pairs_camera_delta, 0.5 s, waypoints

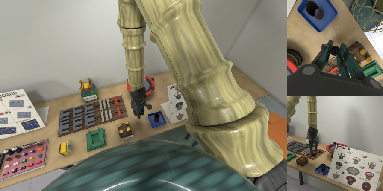R -31 120 820, 0 61 79, -65 60 -47, 23. Base. Head -19 52. Camera 849, 0 -62 -79

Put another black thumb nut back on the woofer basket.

position x=-19 y=-73 z=+26 rotation rx=+0.4 ry=-27.8 rz=-35.7 grip=-5 | base forward=+0 left=+0 turn_left=+0.0
